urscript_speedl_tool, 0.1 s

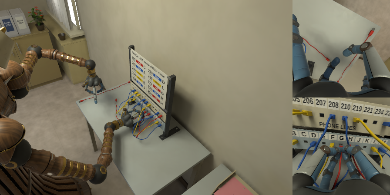R -17 1164 1147, 84 2 55, 42 62 -66, 2, tips 0 -10 177, 10 0 178, 0 12 178, -12 -1 178. L -421 1121 1353, 0 100 0, -98 0 -22, 20, tips 0 20 162, 146 0 158, 0 -20 162, -146 0 157. Base. Camera 2049, 1 65 76, 100 -2 0

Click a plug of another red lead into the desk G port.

speedl(in_tool([-0.008, 0.001, 0.022, 0.00, 0.00, 0.00]), a=5) # right
rq_move(255) # right
set_thumb([0.000, 0.000, 0.000]) # right
set_index([0.000, 0.000, 0.000]) # right
set_middle([0.000, 0.000, 0.000]) # right
set_ring([0.000, 0.000, 0.000]) # right
speedl(in_tool([0.000, 0.000, 0.000, 0.00, 0.00, 0.00]), a=5) # left
rq_move(229) # left
set_thumb([0.000, 0.000, 0.000]) # left
set_index([0.000, 0.000, 0.000]) # left
set_middle([0.000, 0.000, 0.000]) # left
set_ring([0.000, 0.000, 0.000]) # left
set_base([0.000, 0.000, 0.00])
